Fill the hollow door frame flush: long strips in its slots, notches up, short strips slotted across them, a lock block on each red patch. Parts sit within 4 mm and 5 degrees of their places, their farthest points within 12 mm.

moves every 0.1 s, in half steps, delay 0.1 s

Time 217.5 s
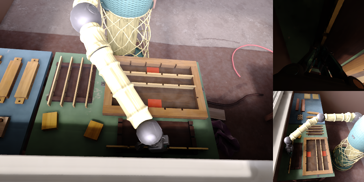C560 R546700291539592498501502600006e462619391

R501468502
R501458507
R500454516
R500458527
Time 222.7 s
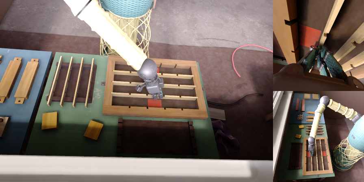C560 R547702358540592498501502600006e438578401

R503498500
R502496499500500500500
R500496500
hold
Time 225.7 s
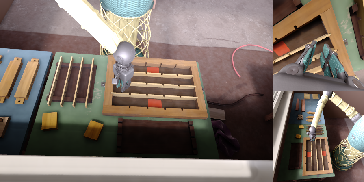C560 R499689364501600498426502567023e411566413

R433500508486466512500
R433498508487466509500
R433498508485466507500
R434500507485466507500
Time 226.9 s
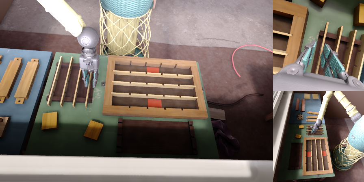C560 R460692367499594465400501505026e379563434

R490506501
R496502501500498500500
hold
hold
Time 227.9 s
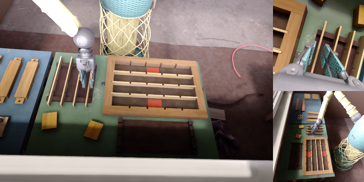C560 R457694367501593463400501500026e376565435

R501524502500500500490
R501516502
R501508502
hold
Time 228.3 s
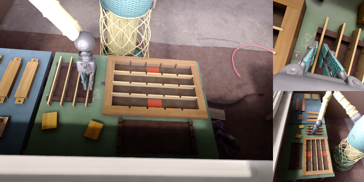C560 R457699367501593463400501500017e377568433

hold
R500500500500500500484
hold
hold
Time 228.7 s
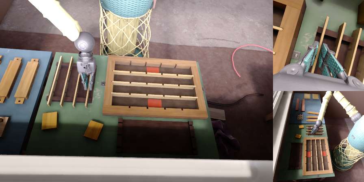C560 R457700367501593463400501500007e377568432

hold
hold
hold
R501494502
R503488500
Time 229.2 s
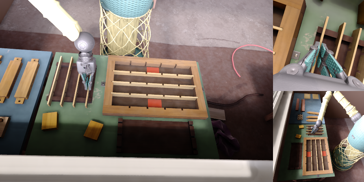C560 R457700368501593463400501500006e377568432

R502478499
R503468500
R507458502
R517452501
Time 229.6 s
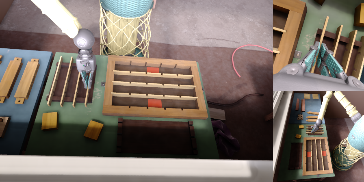C560 R457694367501593463400501500006e376566434

R530458501
R541468499498500501500
R557480498
R570488498
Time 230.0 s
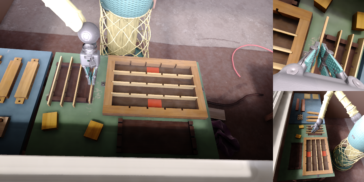C560 R464686367501593462400501500006e380560436

R585496498
R597498498
R605500499
R611500499
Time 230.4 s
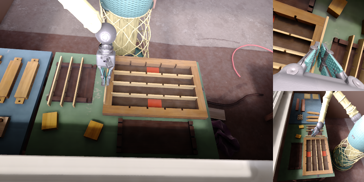C560 R480685367500593462400500500006e395557427

R612500501
R611500499
R611500499499500498500
R612498498
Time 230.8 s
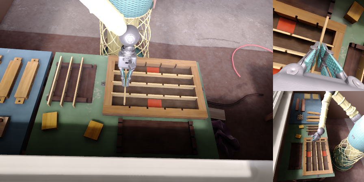C560 R507685367500593463400500501006e417555418

R612498498
R611500499
R611500499497498500500
R611500499
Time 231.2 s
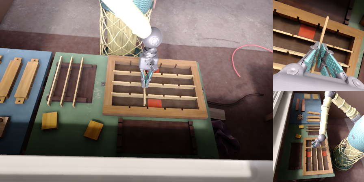C560 R531685367500593462400501501006e438557412

R612500498499500498500
R609500498
R605502499
R598506500
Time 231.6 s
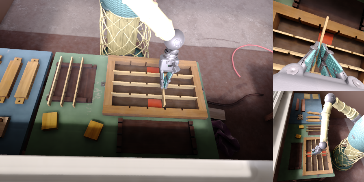C560 R555685367500592462400501501006e459560409

R585510500
R572514501
R558514500
R544512499
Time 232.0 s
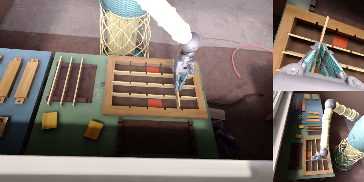C560 R573688367500592461400501501006e475566408

R528506499
R518504500
hold
hold
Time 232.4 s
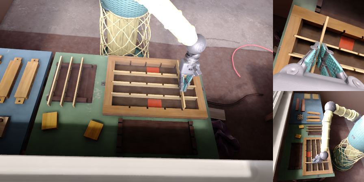C560 R578689366501592461400501501006e481569408

hold
hold
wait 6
R500502500
R500504500498498501500
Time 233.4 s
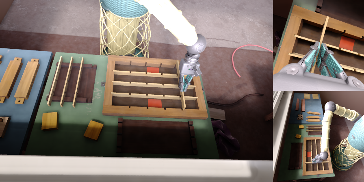C560 R578689366501592461400501501006e481569408

R501506502
R501508502
R500510503
R500510506
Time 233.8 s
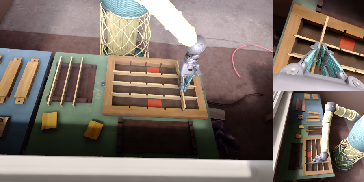C560 R578691366501592461400500500006e482569408

R500508506
R500508503
R498510501
R500512500
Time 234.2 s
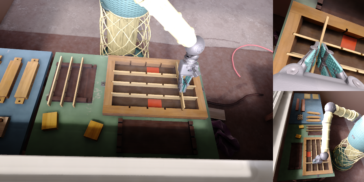C560 R578693367501592461400501500006e483570408

R500512500500500500500
R500510500
R500510500500500500500
R502512499
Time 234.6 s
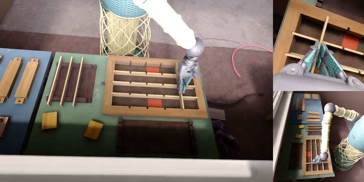C560 R578695367501592461400501500006e483572407

R502512499500500500500
R500512500
R499510498502500499500
R499510498
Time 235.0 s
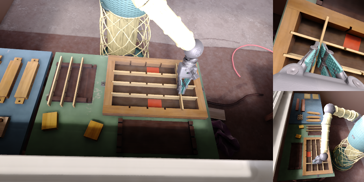C560 R578697367501592462400501500006e484573406

R502510499
R502510499
R500508500
R500506500
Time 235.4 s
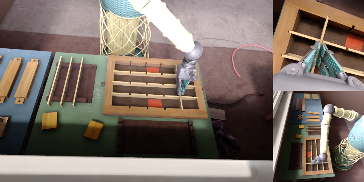C560 R578699367501593463400501500006e483575406

hold
hold
R500502500498498501514
R500498500
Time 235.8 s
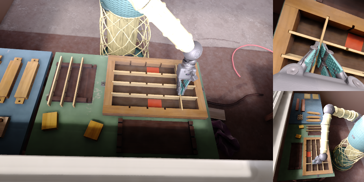C560 R578699367501593463400501500006e483575406

hold
hold
hold
hold
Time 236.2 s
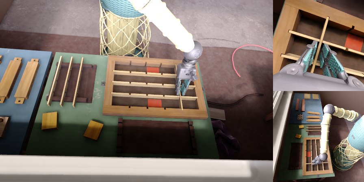C560 R578699367501593462400501499020e483575406

hold
hold
R500494500
R500488500
R498478501
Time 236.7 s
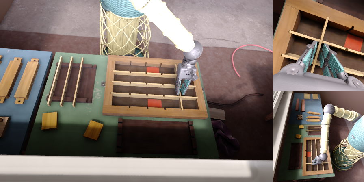C560 R578698367501593462400501499020e483574406

R496472501
R487466501
R476468500
R460472500
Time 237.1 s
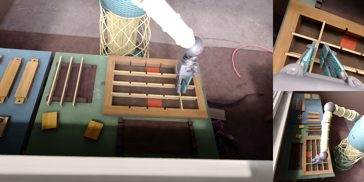C560 R576692367501592462400501499020e481571407

R448482501500502500503
R435492501500502500503
R422498502
R408498501
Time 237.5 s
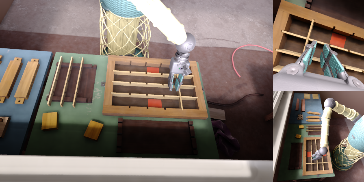C560 R564689367501592462400501500023e471566407

R398498501
R392498501501500502500
R391500502
R392500501
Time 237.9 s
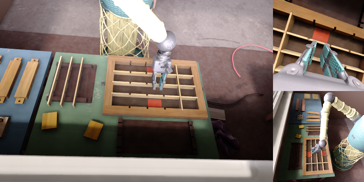C560 R545689367501592462400501500023e453561408

R392500501
R391500502
R391500502
R391500502
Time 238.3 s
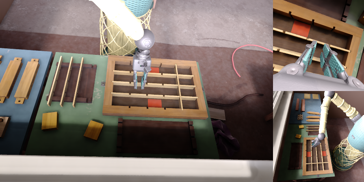C560 R518689367501593462400501500023e433558412

R392498501501500502503
R392498501
R391498502
R391500502500502500500
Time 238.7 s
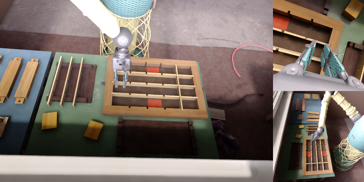C560 R495689367501593462400501499026e412558418

R392500501
R393500502
R393500502
R398502501
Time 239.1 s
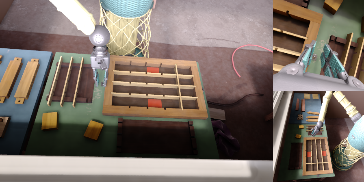C560 R471689367501593462400501500026e390560428

R405506500
R416510501
R429514501
R445512500
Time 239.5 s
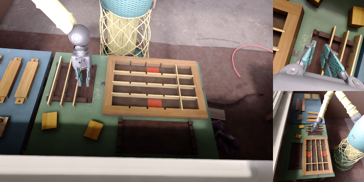C560 R451691368501593462400501500026e373564439

R459512501
R473508500
R483504502
R493502501
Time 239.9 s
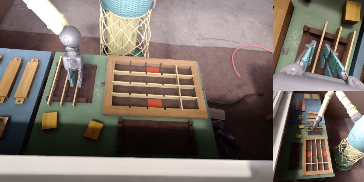C560 R443693367501593462400501500026e366567444

hold
hold
hold
hold
hold
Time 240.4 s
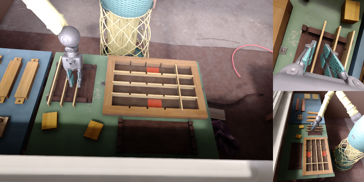C560 R442694368501593462400501500026e365567445

R503498500
hold
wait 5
R501510502501500502500
R498522501503500500500
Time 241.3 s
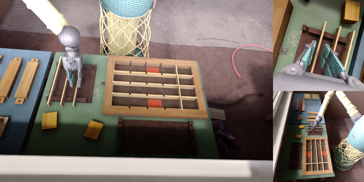C560 R442694367501593462400501500026e365567445

R500526500
R500524500500500500490
R501516502
R501508502
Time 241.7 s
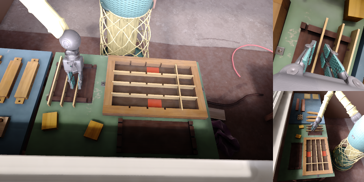C560 R442699368500593464400500500025e366569442

hold
hold
R502498499500500500484
hold
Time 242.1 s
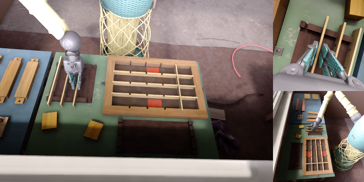C560 R442700368500593463400500500016e367570441

hold
R501500502
hold
hold
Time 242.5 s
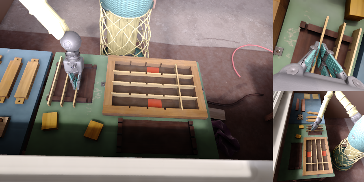C560 R442700367500593463400500500006e367570441

R500494500
R500488500
R501476502
R503466500
R508458501
